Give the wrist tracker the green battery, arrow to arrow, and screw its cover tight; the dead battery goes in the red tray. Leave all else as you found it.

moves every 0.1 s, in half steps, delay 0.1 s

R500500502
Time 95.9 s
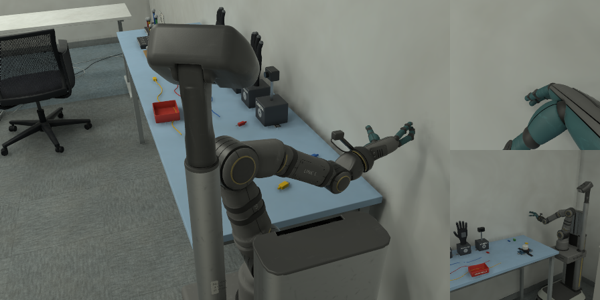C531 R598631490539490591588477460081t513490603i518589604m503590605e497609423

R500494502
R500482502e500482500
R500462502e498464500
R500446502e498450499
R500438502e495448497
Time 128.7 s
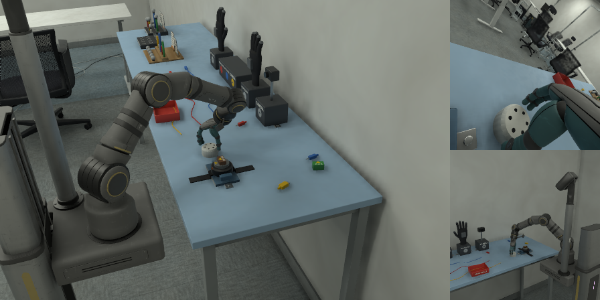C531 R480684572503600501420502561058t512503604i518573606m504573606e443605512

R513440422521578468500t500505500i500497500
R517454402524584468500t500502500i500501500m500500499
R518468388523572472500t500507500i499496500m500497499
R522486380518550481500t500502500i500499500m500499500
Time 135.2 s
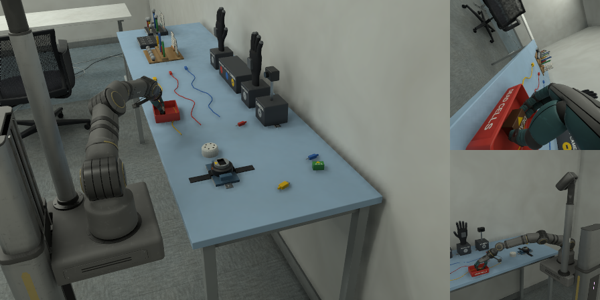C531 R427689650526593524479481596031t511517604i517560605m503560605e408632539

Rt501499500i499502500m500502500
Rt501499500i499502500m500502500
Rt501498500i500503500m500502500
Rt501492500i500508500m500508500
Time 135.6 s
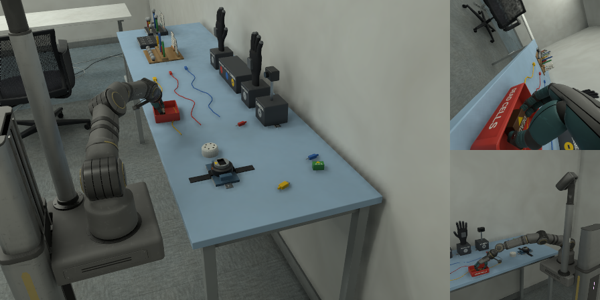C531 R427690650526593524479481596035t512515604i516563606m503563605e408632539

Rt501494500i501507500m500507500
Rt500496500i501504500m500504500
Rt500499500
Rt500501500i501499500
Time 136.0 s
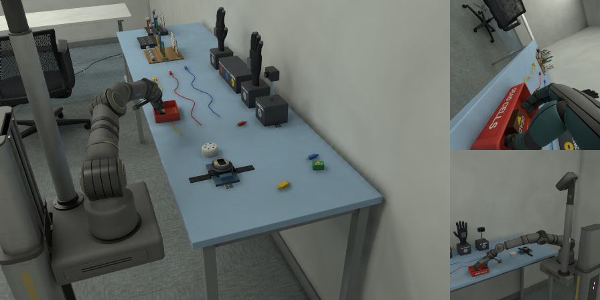C531 R427690650526593524479481596047t513509604i517569606m503569605e408632539

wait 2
R501480498
R505462497t500499500i500501500m501501500
R523446482502506501500
R545444465505514504500
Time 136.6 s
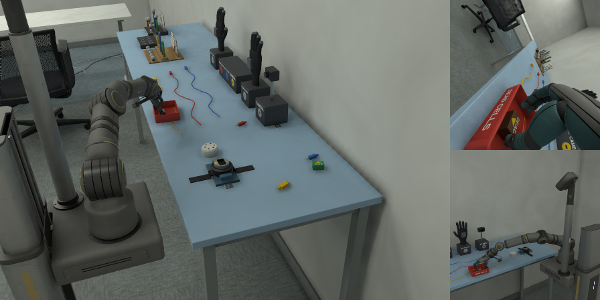C531 R428685650526593524480481596047t513509604i517569606m504569605e408630538

R573456444508524509500
R595472426511530512500
R610488415511534512500
R617494410511536512500
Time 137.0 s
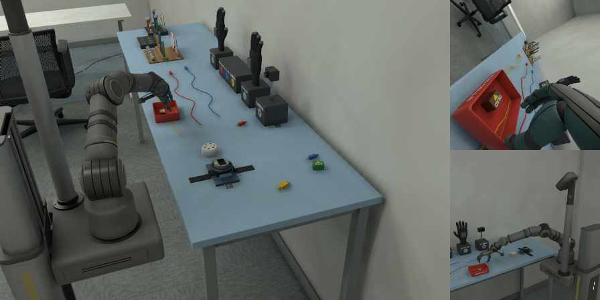C531 R442679639525593526496474597048t513509604i517569606m504570605e412616531

R615496408510538513500
R615496408511538515500
R615496408511538515500
R615494408511538512500
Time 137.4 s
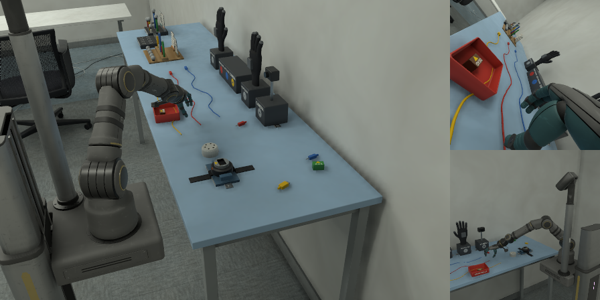C531 R462679624523594527520469593048t513509604i517569606m504570605e426606521

R614492410511536512500e585474433
R614492410510536513500e571480437
R617492410511536515500e559486442
R617494410511538515500e545488449
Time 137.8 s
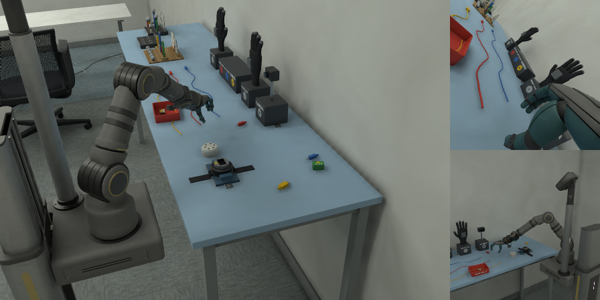C531 R481678609522594528541465584048t513509604i517569606m504570605e439602510

R617496410510538516500e536492454
R617498410509538518500
R617502410507538519500
R617502410506538518500
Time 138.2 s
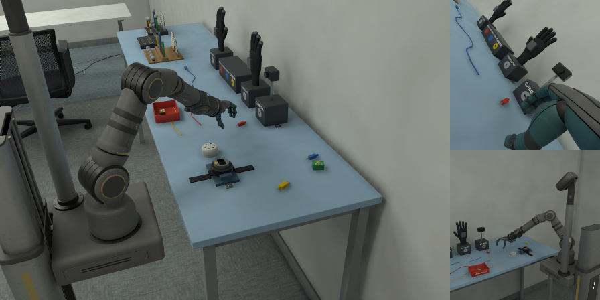C531 R500677595519594529562466571048t513509604i517569606m504570605e444600503

R617504410506538518500
R617506410505538519500
R615508411503538521500
R617506413503536521500
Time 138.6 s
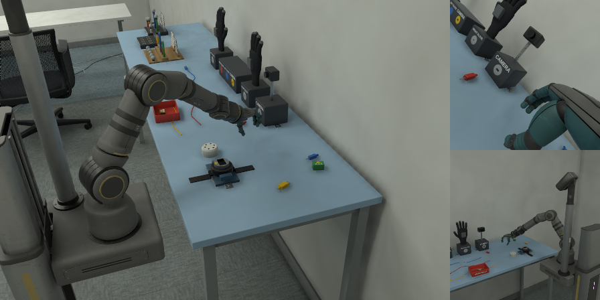C531 R520679580514595527579473554048t513509604i517569606m504570605e446601503

R616502414502536520500
R617502413502538520500
R615502411500538518500
R617504410500540518500
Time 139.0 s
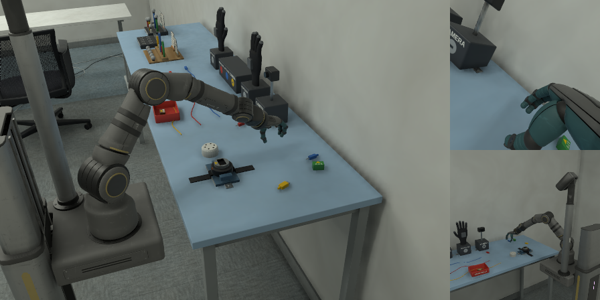C531 R539680566508596527592483536048t513509604i517569606m504570605e447607511

R618504408500540518500
R615506411499538520500
R609506416499536517500
R597506424497532516500
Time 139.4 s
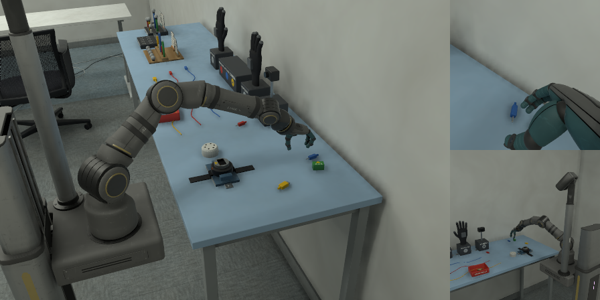C531 R558681551502597525599494515048t513509604i517569606m504570605e457619514

R575506440498526512500
R556504455498520509500
R532502474
hold
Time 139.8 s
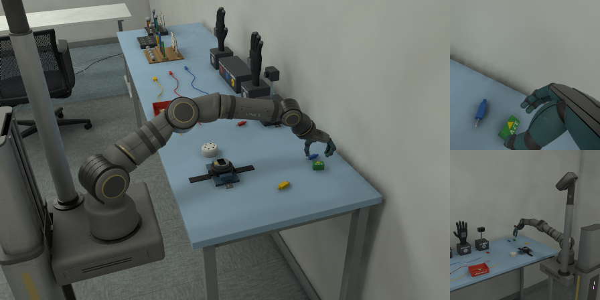C531 R568682543499597524600500502048t513509604i517569606m504570605e466630511

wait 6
R498500499
hold
hold
hold
R500514503
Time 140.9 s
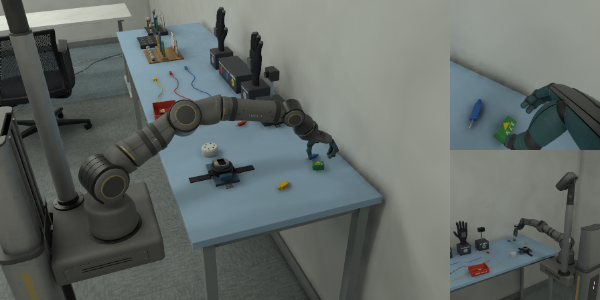C531 R569682542500597524600500502048t513509604i517569606m504570605e467630511

R501530506
R501544508
R501546508t500503500i500498500m500497500
R502534507t500505500i500496500m500495500
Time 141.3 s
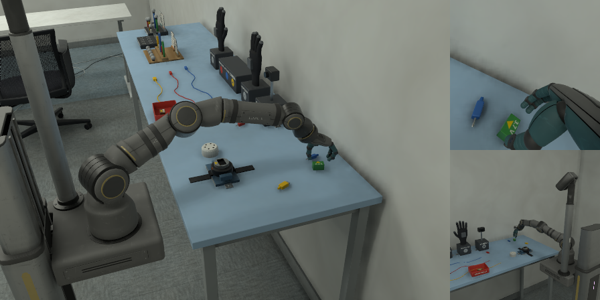C531 R569687543500597524600500502048t513509604i517569606m504570605e467632512

R499522504t500505500i500495500
Rt500505500i500495500m500495500
Rt500504500i500494500m500495500
Rt500504500i500494500m500495500
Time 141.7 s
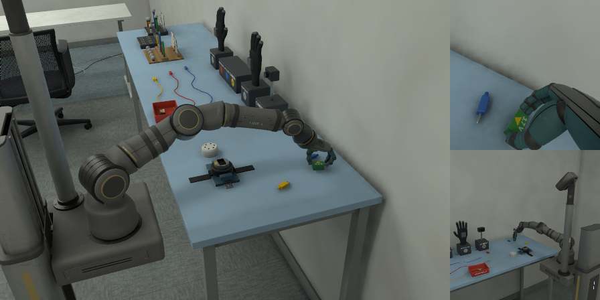C531 R569691544500597524600500501037t513514604i517564606m504564605e467634512

R501498498t500504500i500494500m500495500
Rt500501500i500498500m500499500
Rt500506499i500496499m500499499
Rt501512498i500493498m500497499
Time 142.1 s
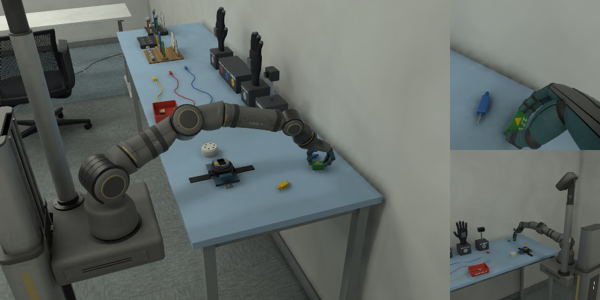C531 R569691544500597524600500502033t513515605i517560606m504561606e468634512

R500492497t501515497i500491497m500496498
R500482497
R498462499t501515497i500490498m500495499
R496440499501498498500
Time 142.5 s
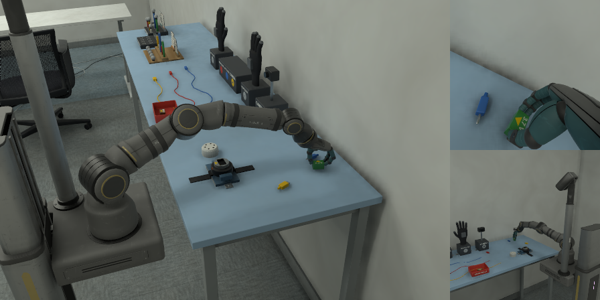C531 R569688544500597524600500501031t513516604i518560605m504561605e467633512

R476428498498484493500e469444506
R443432497494464485500
R410444496489442478500
R385462495485428474500
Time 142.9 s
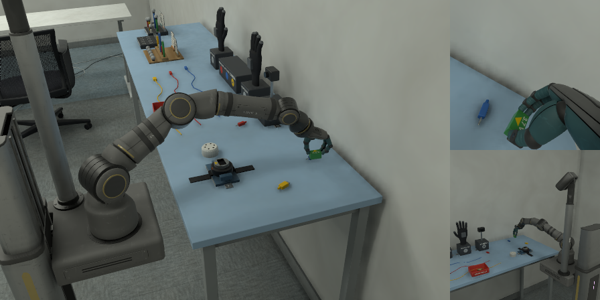C531 R562677544503598522598493518031t512516604i518560605m504560605e460619512

R373474496481420473500
R369478498478418476500
R369480498478414482500
R369482498478414489500
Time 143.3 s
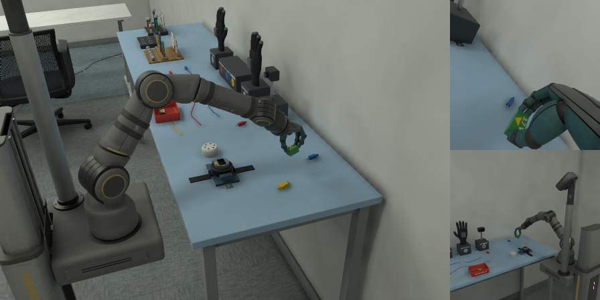C531 R541673543509599513578485561031t512516604i518560605m504560605e448601500

R372486495480412499500
R373490496481412507500
R377494494482412516500
R377498494485414524500
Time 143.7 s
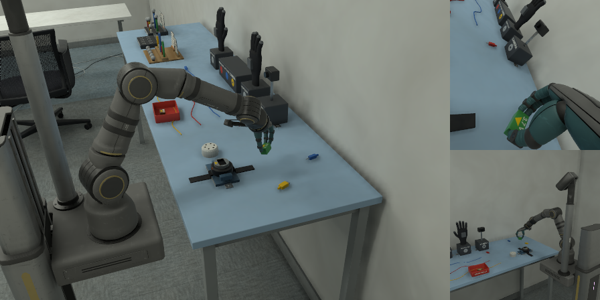C531 R519671543504600505538494592031t512516604i518560605m504560605e442595493

R381502492489416529500
R384502492492418535500
R397506492495424535500
R413510495497436532500t502515497e519514518
